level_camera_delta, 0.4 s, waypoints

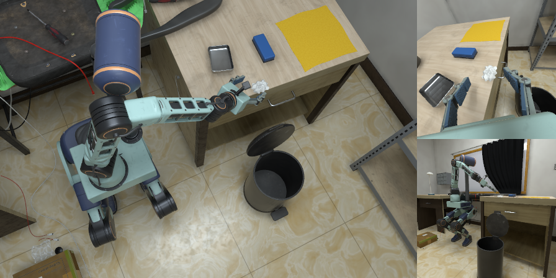R 222 1192 673, 55 57 61, 75 0 -67, 92. Camera 2010, 5 93 36, 100 -5 0

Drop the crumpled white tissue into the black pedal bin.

R543546541500500500500
